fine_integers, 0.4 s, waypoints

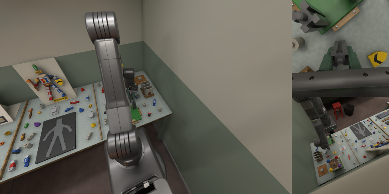R 459 -136 61, -14 10 -98, 56 83 0, 27. Base. Camera -98 -31 744, 58 -25 -77, -39 -92 0
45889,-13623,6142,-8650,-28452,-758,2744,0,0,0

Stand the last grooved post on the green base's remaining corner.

44873,-13518,17732,-8160,-28606,-730,1617,5,1,-4
